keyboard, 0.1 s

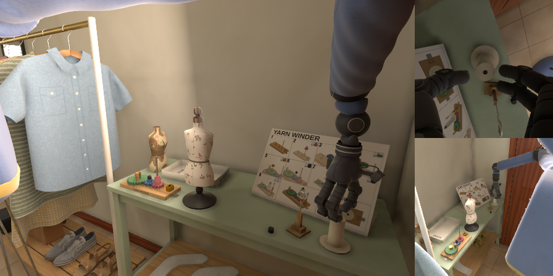R 371 368 585, 0 100 1, -85 0 -53, 46, tips 0 -35 159, 15 33 160, -15 33 160. Base. Camera 469, 0 24 97, 100 1 0

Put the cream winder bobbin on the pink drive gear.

> f10 z2
